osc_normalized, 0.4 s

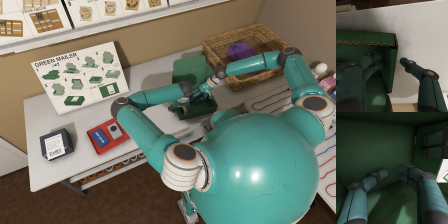R 468 -72 25, 6 52 -85, 8 85 52, 23, tips 0 -19 143, 12 21 146, -12 22 146. L 431 48 41, 21 -2 -98, 8 100 0, 35, tips 0 26 144, 12 -27 146, -12 -25 146. Base. Camera -119 346 936, 52 -22 -83, -37 -93 2

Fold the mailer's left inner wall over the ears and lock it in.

[0.000, 0.000, 0.000, 0.000, 0.000, 0.000, 0.08, 0.000, 0.000, 0.000, 0.000, 0.000, 0.000, 0.000, 0.000, 0.000, -0.004, 0.000, -0.063, 0.000, 0.000, 0.000, 0.76, 0.000, -0.021, -0.003, 0.000, 0.017, 0.000, 0.000, 0.019, -0.003, 0.000, 0.000, 0.000]
